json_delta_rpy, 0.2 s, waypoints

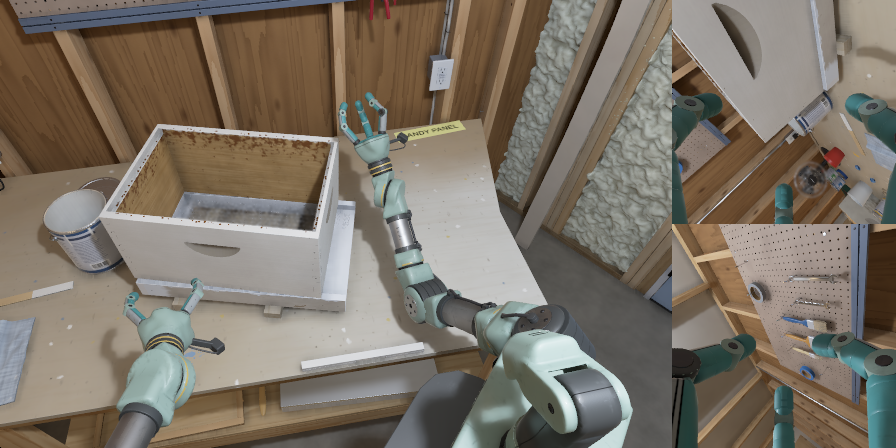R 655 -551 427, 65 -35 68, 76 24 -61, 55, tips 0 -35 147, 31 18 147, -31 18 147. L 665 83 325, 73 -49 -48, -35 33 -88, 113, tips 0 64 146, 56 -32 146, -57 -33 146. Camera 110 250 1080, 41 -52 -75, -81 -59 -3

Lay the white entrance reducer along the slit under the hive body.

{"right": {"position": {"x": 14.7, "y": 78.7, "z": 16.8}, "rotation": {"roll": -20.6, "pitch": 9.9, "yaw": 10.9}, "thumb": {"thumb_x": 0.0, "thumb_y": -0.1, "thumb_z": 0.2}, "index": {"index_x": -0.2, "index_y": 0.1, "index_z": 0.4}, "middle": {"middle_x": -0.2, "middle_y": 0.2, "middle_z": 0.1}}, "left": {"position": {"x": -20.5, "y": 42.3, "z": -10.1}, "rotation": {"roll": -0.4, "pitch": 0.7, "yaw": -0.3}, "grip": 0.80, "thumb": {"thumb_x": 0.0, "thumb_y": 0.1, "thumb_z": 0.0}, "index": {"index_x": -0.4, "index_y": 0.1, "index_z": 0.0}, "middle": {"middle_x": -0.1, "middle_y": 0.3, "middle_z": 0.1}}}
